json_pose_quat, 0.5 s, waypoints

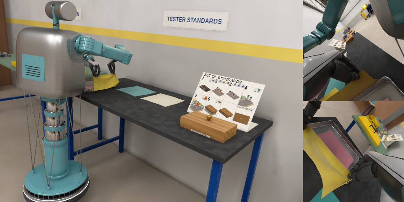R 557 -137 136, 6 -22 -97, 23 95 -20, 0, tips 16 41 125, 17 55 125, 2 47 125. L 363 -91 137, -5 -20 -98, 22 95 -20, 0, tips 15 -37 125, 22 -49 125, 2 -48 126. Base. Camera -1222 -1170 548, 89 33 -30, 37 -93 8
{"right": {"position": [0.557, -0.137, 0.136], "rotation": [0.044, 0.110, 0.987, -0.105], "gripper": 0.000, "thumb": [0.016, 0.041, 0.125], "index": [0.017, 0.055, 0.125], "middle": [0.002, 0.047, 0.125]}, "left": {"position": [0.363, -0.091, 0.137], "rotation": [0.014, -0.115, -0.988, 0.101], "gripper": 0.000, "thumb": [0.015, -0.037, 0.125], "index": [0.022, -0.049, 0.125], "middle": [0.002, -0.048, 0.126]}, "base": [0.000, 0.000, 0.000]}

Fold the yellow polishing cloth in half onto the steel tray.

{"right": {"position": [0.564, -0.113, 0.130], "rotation": [0.046, 0.110, 0.987, -0.105], "thumb": [0.018, 0.068, 0.112], "index": [0.019, 0.038, 0.118], "middle": [0.005, 0.040, 0.120]}, "left": {"position": [0.369, -0.067, 0.132], "rotation": [0.015, -0.115, -0.988, 0.101], "gripper": 0.001, "thumb": [0.018, -0.066, 0.112], "index": [0.019, -0.031, 0.116], "middle": [0.005, -0.039, 0.121]}}
